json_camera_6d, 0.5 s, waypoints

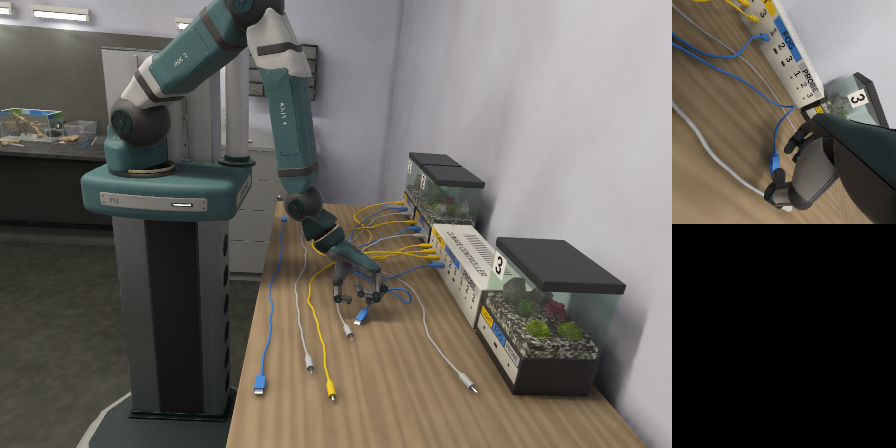R 46 165 883, -2 100 9, 100 2 2, 15, tips 17 25 106, 17 68 107, 6 44 74. Base. Camera 491, 8 -93 -35
{"arm": {"position": [0.046, 0.165, 0.883], "rotation": [-0.018, -0.091, 0.996, 1.000, 0.020, 0.020], "gripper": 0.015, "thumb": [0.017, 0.025, 0.106], "index": [0.017, 0.068, 0.107], "middle": [0.006, 0.044, 0.074]}, "base": [0.000, 0.000, 0.000]}

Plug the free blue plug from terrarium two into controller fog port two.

{"arm": {"position": [0.053, 0.173, 0.883], "rotation": [0.440, -0.360, 0.823, 0.898, 0.207, -0.389], "gripper": 0.017, "thumb": [0.017, 0.025, 0.107], "index": [0.018, 0.069, 0.108], "middle": [0.006, 0.044, 0.075]}, "base": [0.000, 0.000, 0.000]}
